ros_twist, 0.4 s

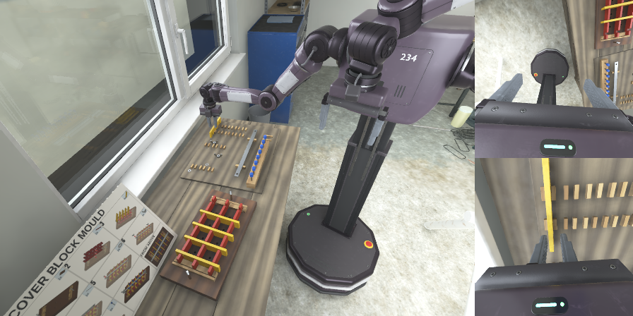R 104 -764 74, 0 0 -100, -38 93 0, 23. L 375 -25 480, 0 0 -100, 0 -100 0, 110. Base. Camera 929 76 854, -58 -47 -66, -60 80 -5

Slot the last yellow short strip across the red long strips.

right_twist: {linear: {x: -0.021, y: -0.021, z: -0.018}, angular: {x: 0.01, y: -0.01, z: -0.07}}
right_gripper: {position: 0.023}
left_twist: {linear: {x: 0.000, y: 0.000, z: 0.000}, angular: {x: 0.00, y: 0.00, z: 0.00}}
left_gripper: {position: 0.110}
cmd_vel: {linear: {x: 0.000, y: 0.000}, angular: {z: 0.000}}
